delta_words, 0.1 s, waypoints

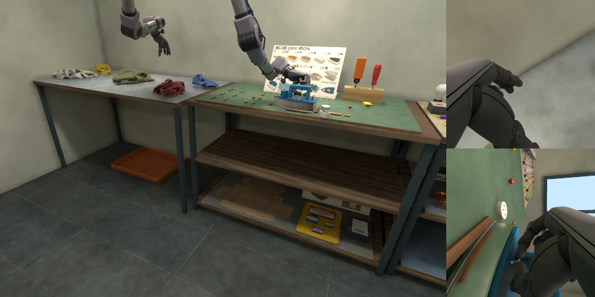R 395 286 1215, -7 66 -75, 96 -15 -22, 0, tips 16 35 108, 22 55 110, 5 44 67, -12 41 60, -27 39 54. L -419 156 1881, 0 100 0, -35 0 -94, 96, tips 15 12 123, 26 -105 124, 5 -106 125, -16 -106 122, -40 -102 103. Base. Camera 1141, 0 43 90, 100 -1 0

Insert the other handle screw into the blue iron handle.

R up 1t501503499i500496498m500500500r500500500l500500500 L down 1 B500500500
